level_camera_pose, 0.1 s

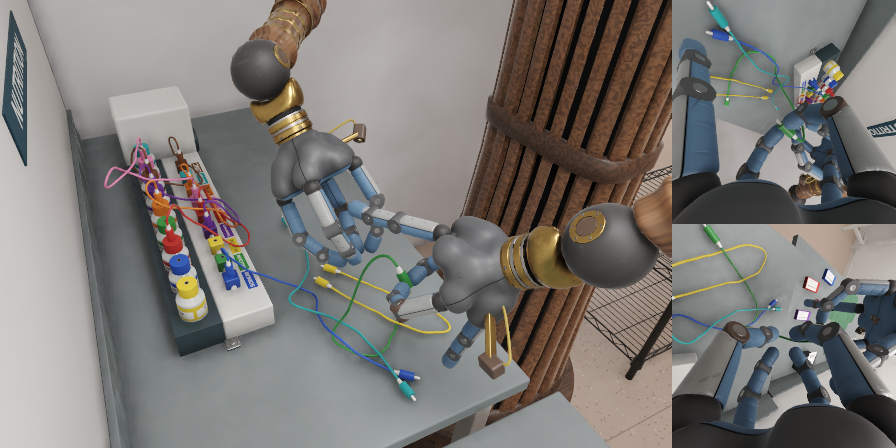R 28 499 560, 46 77 -45, -13 -44 -89, 28, tips 0 -24 179, 24 0 179, 0 24 179, -24 0 179. L 95 510 497, -59 66 46, -61 0 -79, 6, tips 0 12 162, 129 0 171, 0 -13 162, -124 0 174. Base. Camera 1562, 0 63 78, 100 -1 0
R507625390546577455487456411028t500500500i500500500m500500500r500500500 L524628374441566546439500421006t500500500i500500500m500500500r500500500 B500500500

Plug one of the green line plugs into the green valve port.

R512622383545577454487455412028r501500500 L520630376442564550435501424000t500481484m500528475r495500496
